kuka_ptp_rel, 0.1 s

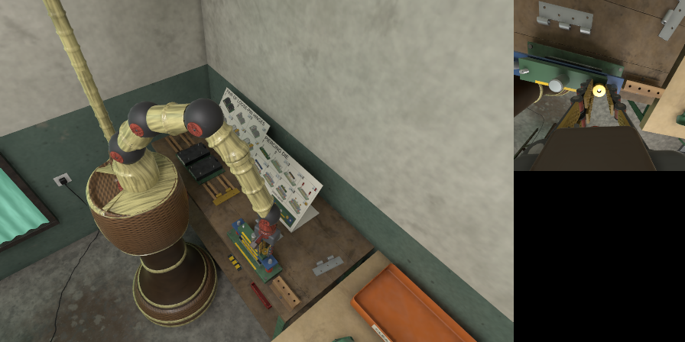R joints 47 38 21 95 0 26 -77, 420 -421 970, 0 0 -100, 49 -87 0, 26. Torso joints 415. Base. Camera 113 -937 2173, 29 58 -76, 91 -41 3

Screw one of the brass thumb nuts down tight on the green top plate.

PTP_REL {A1 -0.09, A2 -0.10, A3 0.19, A4 -0.09, A5 0.02, A6 0.03, A7 12.11}
GRIP(0.0)
